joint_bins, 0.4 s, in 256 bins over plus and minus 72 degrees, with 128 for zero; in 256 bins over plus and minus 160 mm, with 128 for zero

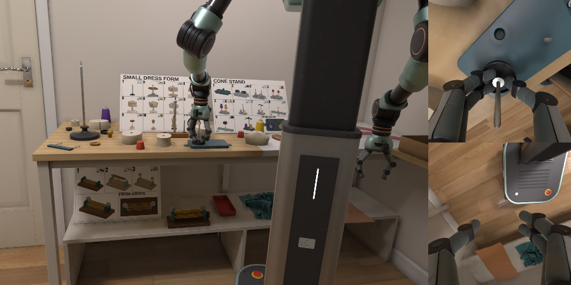R joints -43 2 98 2 -54 -90, 111 -246 767, 0 0 -100, 0 100 0, 59, tips 0 -39 145, 12 38 146, -12 38 146. L joints -22 29 85 29 -64 65, 264 419 794, 0 0 -100, -38 -92 0, 11, tips 0 15 145, 12 -14 146, -12 -13 146. Torso joints 914. Base. Camera -1032 174 1151, 95 13 -27, 15 -99 6

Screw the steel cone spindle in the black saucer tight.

128 128 128 128 128 128 121 128 128 128 128 128 128 128 128 128 128 128 128 128 128 124 0 128 125 127 128 130 128 128 130 128 128 128 128 128
